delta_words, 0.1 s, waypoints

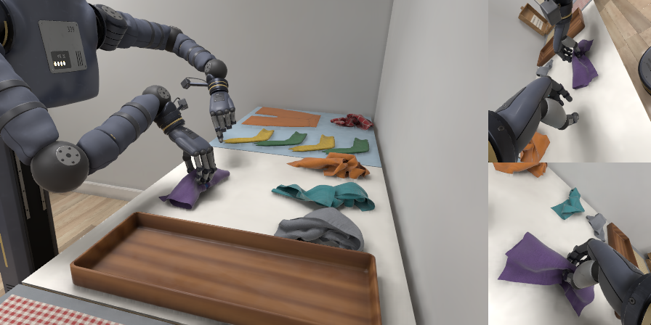R -106 360 870, 2 100 0, 94 -2 -34, 14, tips 15 36 123, 21 64 124, 4 67 125, -13 63 122, -27 65 109. L -62 309 1076, 17 98 -5, -6 6 100, 15, tips 15 -25 124, 15 -68 125, 7 -44 74, -10 -41 66, -21 -39 60. Base. Camera 401, 1 34 94, 100 -4 0

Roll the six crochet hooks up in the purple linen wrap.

R right 0 tipaway 0 close 14t501508498i500494499m500497499r500498500l500498500 L right 0 tipaway 0 close 1t500500500i500500500m500501500r500500500l500500500 B500500500
